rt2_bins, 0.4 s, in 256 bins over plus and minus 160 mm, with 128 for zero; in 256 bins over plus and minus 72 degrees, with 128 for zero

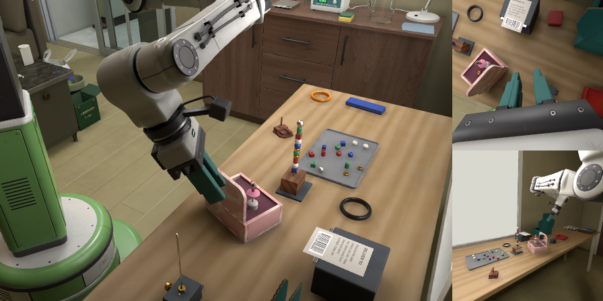R 258 -593 998, 44 -22 -87, -44 -90 0, 24. Base. Camera 60 -1052 1413, 36 75 -56, 90 -43 0

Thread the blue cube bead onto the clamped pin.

0 200 151 128 128 128 128 190 128 128 128
